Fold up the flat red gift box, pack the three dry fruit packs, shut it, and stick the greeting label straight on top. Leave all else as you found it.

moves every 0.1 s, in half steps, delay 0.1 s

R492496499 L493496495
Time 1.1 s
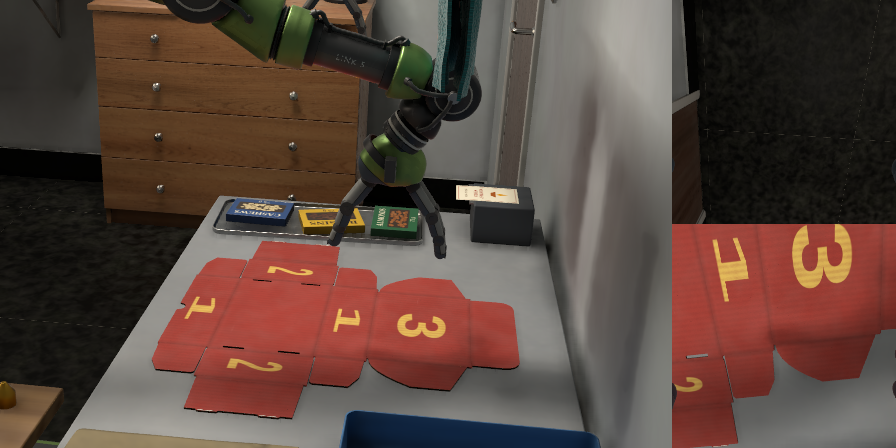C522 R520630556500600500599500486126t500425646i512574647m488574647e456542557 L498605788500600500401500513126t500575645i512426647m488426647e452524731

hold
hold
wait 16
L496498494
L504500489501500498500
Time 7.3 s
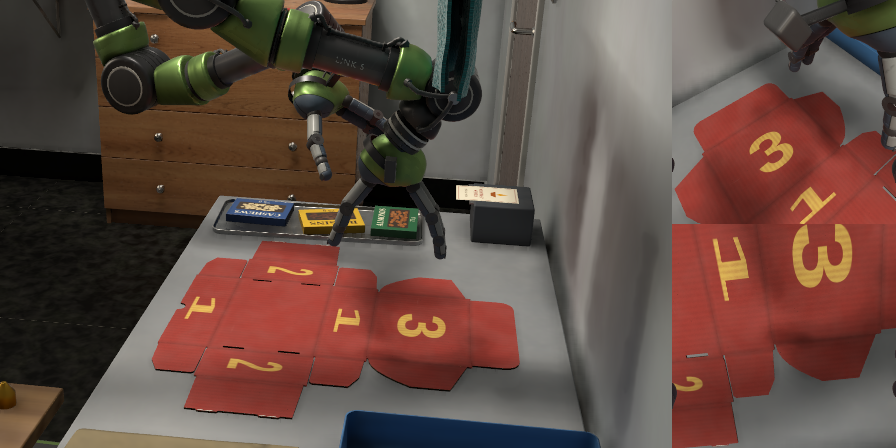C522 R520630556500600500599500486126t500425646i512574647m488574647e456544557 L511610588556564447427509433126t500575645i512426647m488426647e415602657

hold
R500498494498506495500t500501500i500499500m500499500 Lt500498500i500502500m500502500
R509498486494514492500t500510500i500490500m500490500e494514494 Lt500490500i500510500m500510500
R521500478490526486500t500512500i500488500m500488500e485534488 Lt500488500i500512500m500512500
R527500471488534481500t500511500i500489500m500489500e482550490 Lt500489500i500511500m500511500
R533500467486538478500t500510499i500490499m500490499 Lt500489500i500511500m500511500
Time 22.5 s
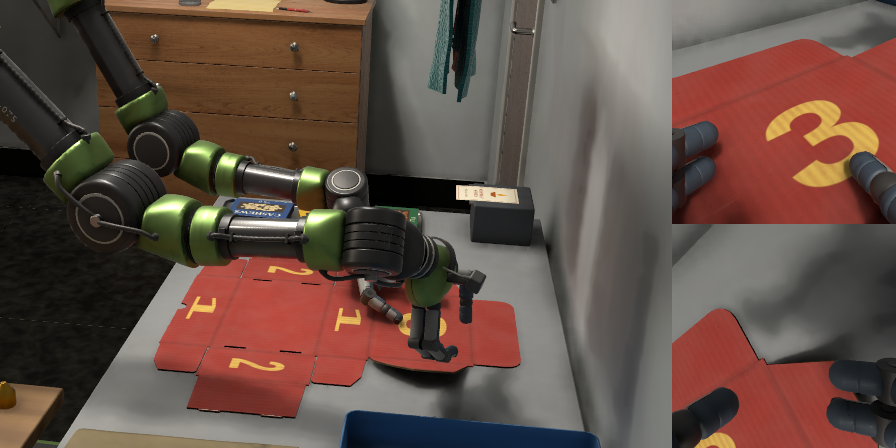C522 R544658536540590517451537421046t500467629i512532631m488530630e431614541 L534668585569544442433510427079t500548645i512453647m488451646e426630656

R495512483
R496506492505494498500m500501500 Lm500502501
hold
R500502500 Lt500504500
Lm500503500
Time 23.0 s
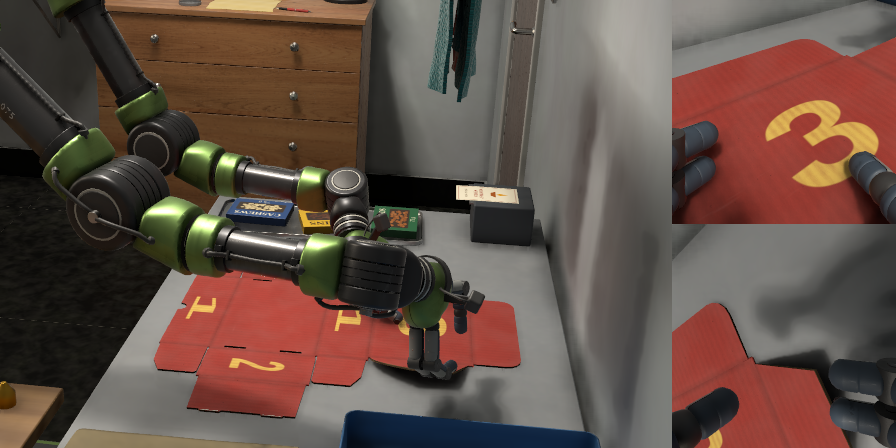C522 R543660533542587526458544420047t500467629i512532631m488532631e432610535 L534668585569544443433510427079t500548645i512453647m488451647e426630656

Rt500504500i500496500m500496500
R501510504496494499500t500505500i500495500m500495500
R500520506493488495500t500505500i500495500m500495500 Lt500505500
R498534512489480490500t500505500i500495500m500495500 Lm500504501
R497542514486476485500t500505500i500495500m500495500
R496536518495478477500t500505500i500495500m500495500
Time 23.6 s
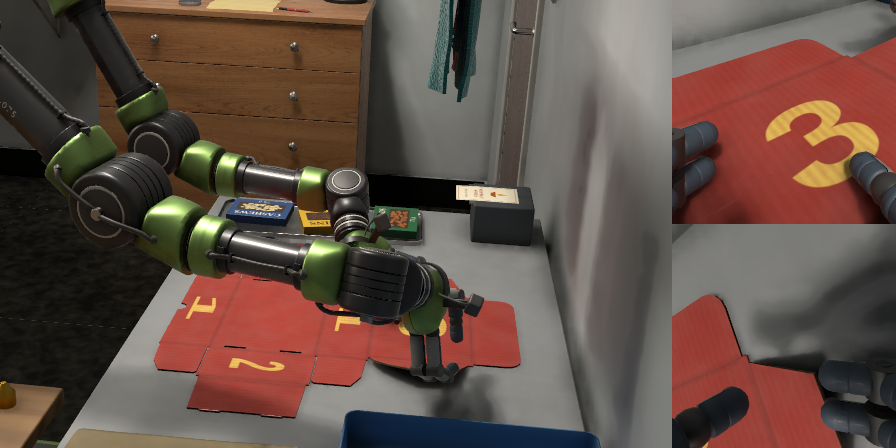C522 R543663535543587525466541415035t500473629i512526631m488526630e433610535 L534668585569544442433510427079t500549645i512453647m488452646e426630656

R496524518507482473500t500505500i500495500m500495500 Lt500504501
R495514520519488471500t500505500i500495500m500495500
R497508520523492470500t500505500i500495500m500495500
R497504520522494474500t500505500i500495500m500495500 Lm500504500
R498502518517492481500t500505500i500495500 Lt500505500
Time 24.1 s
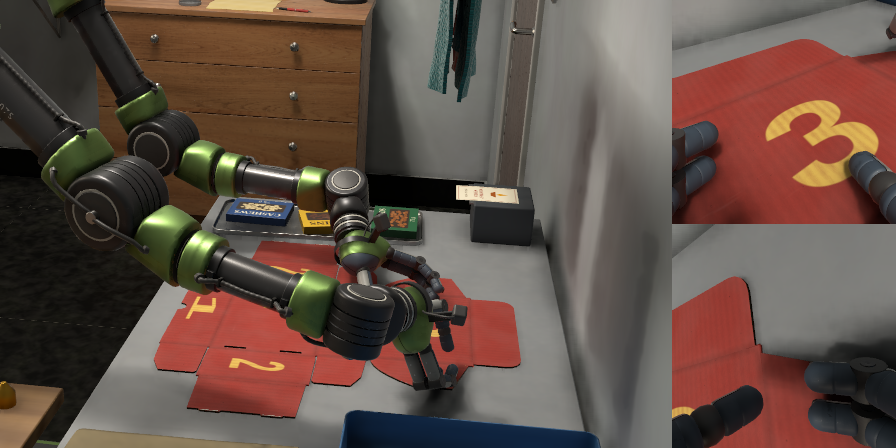C522 R543667539555576535484551416022t500480629i512519630m488520630e432610535 L534668585569544442433510427079t500548646i512453647m488451647e426630656

R500502519503490497500t500505500i500495500m500496500 Lm500505500
R500500517492486512500t500505500i500495500m500496501
R501498515483486519500t500505500i500495500
R503494510483488519500t500505500i500495500m500496501 Lt500505500m500505500
Rt500505500i500495500m500495500
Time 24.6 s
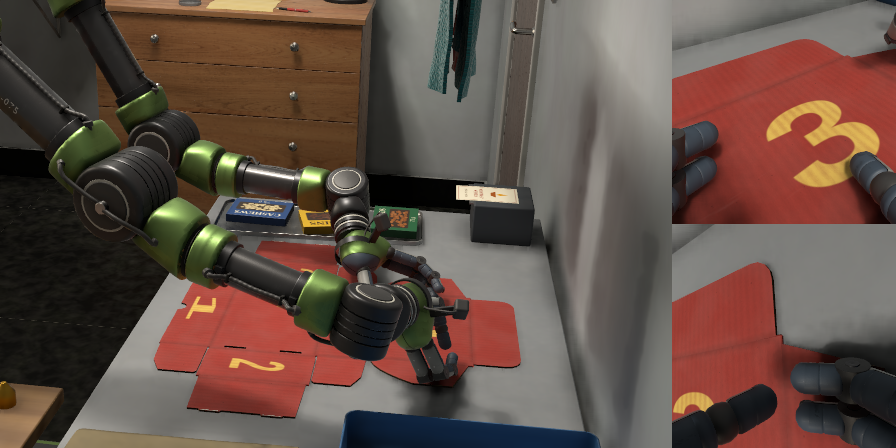C522 R542667543552576540492551414007t500488629i512512631m488513630e435607534 L534668586569544442433510427079t500549646i512453647m488452647e426630656

R501496503494496506500t500505500i500495500m500495500
Rt500504500i500495500m500495500
R500500500t500503500i500496500m500495500
Rt500502499i500499499m500499499
Rt500506497i500496498m500496498
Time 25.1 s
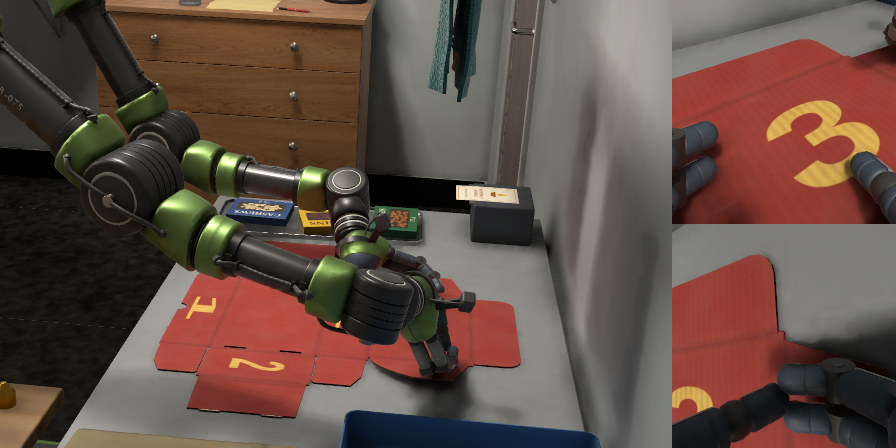C522 R542666543548579538492547412000t500494629i512505631m488507631e437605535 L534668586569544442433510427079t500549646i512453647m488452646e426630656

Rt500510494i500493496m500493496
Rt500511492i500491495m500492495
Rt500504497i500496498m500496498
Rt500499500i500499500m500500501 Lm500505501
Rt500498501i500501501m500501501 Lt500504500
hold
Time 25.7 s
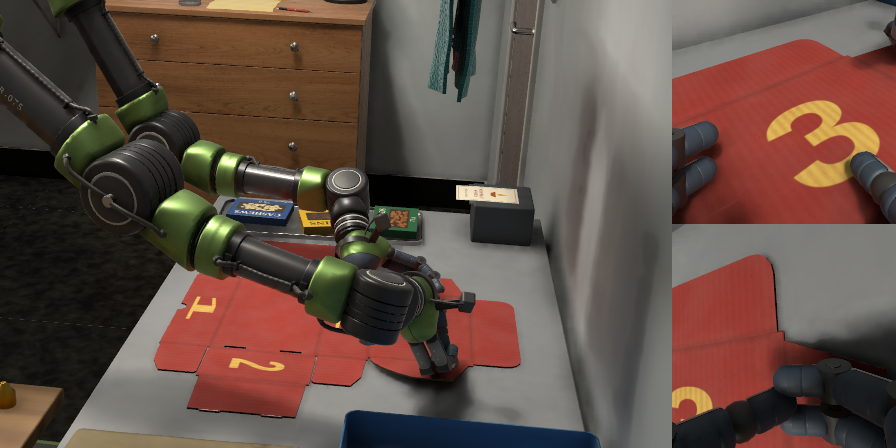C522 R542666543548579538492547412000t500497628i512504630m488504629e437605535 L534668586569544442433510427079t500549646i512453647m488452646e426630656

hold
Ri500499500
Rt500501500m500499500 Lm500506500
hold
Ri500499499
hold
hold
hold
hold
hold
hold
hold
hold
hold
hold
Lt500503500
Lm500506500
hold
hold
hold
hold
Lm500507500
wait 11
Lt500503501
Lm500508501
hold
hold
hold
hold
hold
hold
Lm500508500
Lt500503500
hold
hold
Lt500502500
hold
hold
Lt500502500
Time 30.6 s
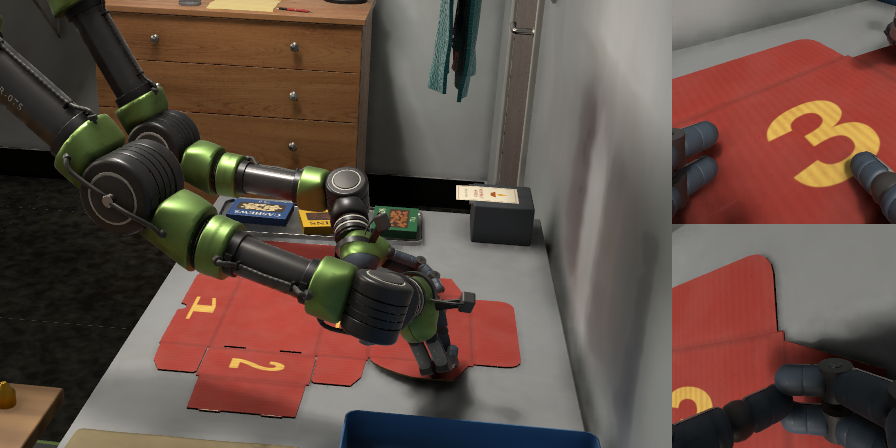C522 R542666543548579538492547412000t500496629i512504630m488505630e437605535 L534668585569544443433510427079t500549645i512453647m488452647e426630656

Lm500507499
hold
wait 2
R499496496499504502500t500497500i500502500m500503500
R500492494500508506500t500486501i500513501m500513501 Lm500507501
R502486488499514510500t500475501i500522501m500522501
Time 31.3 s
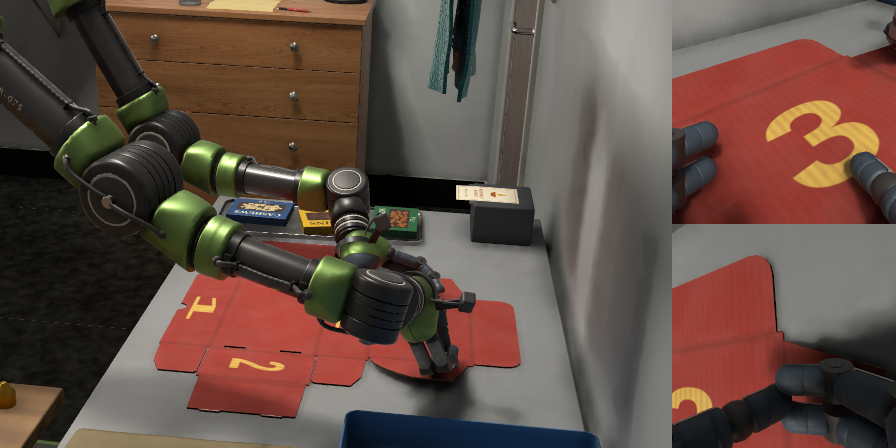C522 R542666543548580537491547412000t500495629i512505630m488506630e437605535 L534668585569544442432510427079t500549645i512453647m488452646e426630656

R503482484496516511500t500479500i500524500m500524500
R506478483496518511500t500483499i500518499
R504478482496518511500i500510499
R504482482496518511500t500495500
R502486482494516511500
